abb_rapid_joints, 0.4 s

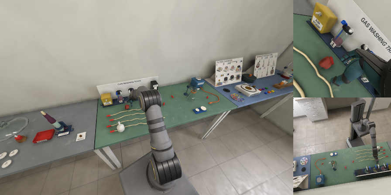R joints 15 45 5 85 18 14 -21, 625 -82 67, 1 8 -100, 99 -11 0, 59, tips 12 3 105, 18 75 105, 4 75 106. Torso joints 546. Base. Camera 11 115 724, 63 -38 -68, -52 -86 0
MoveAbsJ [15.3,45.0,4.6,85.3,17.9,14.1,-21.2], vmax, fine, tool0;
g_MoveTo 59.3;
Set_thumb [12.4,3.2,104.5];
Set_index [17.6,75.3,105.4];
Set_middle [3.9,74.8,105.7];
Set_torso [545.9];
Set_base [0.0,0.0,0.0];

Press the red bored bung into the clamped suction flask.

MoveAbsJ [-22.9,51.4,-32.4,82.9,7.9,16.4,2.8], vmax, fine, tool0;
g_MoveTo 59.1;
Set_thumb [12.5,3.2,104.5];
Set_index [17.6,75.4,105.4];
Set_middle [3.4,74.4,105.4];
Set_base [-0.1,0.1,0.0];
